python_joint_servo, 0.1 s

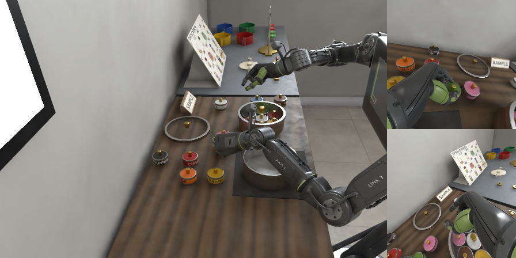R joints 19 66 -23 139 16 -89 134, 465 -327 190, 71 27 -65, 36 -93 0, 14, tips 15 27 124, 15 67 125, 6 44 75, -10 40 67, -21 39 59. L joints 32 -1 -46 85 7 -50 80, 548 -146 51, 14 -75 -65, -98 -18 -1, 13, tips 15 -27 124, 15 -66 125, 6 -43 75, -10 -40 66, -21 -39 59. Torso joints 463. Base. Camera 466 875 778, 15 -83 -54, -99 -13 -7
right.servo_j([0.325, 1.151, -0.396, 2.426, 0.271, -1.551, 2.338])
right.gripper.move(0.014)
right.move_thumb(0.015, 0.027, 0.124)
right.move_index(0.015, 0.067, 0.125)
right.move_middle(0.006, 0.044, 0.075)
right.move_ring(-0.010, 0.040, 0.067)
right.move_little(-0.021, 0.039, 0.059)
left.servo_j([0.558, -0.012, -0.801, 1.480, 0.130, -0.870, 1.393])
left.gripper.move(0.013)
left.move_thumb(0.015, -0.027, 0.124)
left.move_index(0.015, -0.066, 0.125)
left.move_middle(0.006, -0.043, 0.075)
left.move_ring(-0.010, -0.040, 0.066)
left.move_little(-0.021, -0.039, 0.059)
torso.move(0.463)
base.move(0.000, 0.000, 0.000)

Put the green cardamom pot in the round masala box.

right.move_thumb(0.015, 0.026, 0.124)
right.move_middle(0.006, 0.044, 0.074)
right.move_little(-0.021, 0.039, 0.060)
left.servo_j([0.556, -0.010, -0.800, 1.477, 0.131, -0.865, 1.392])
left.gripper.move(0.007)
left.move_thumb(0.015, -0.031, 0.124)
left.move_index(0.015, -0.062, 0.125)
left.move_middle(0.006, -0.044, 0.074)
left.move_little(-0.021, -0.039, 0.060)
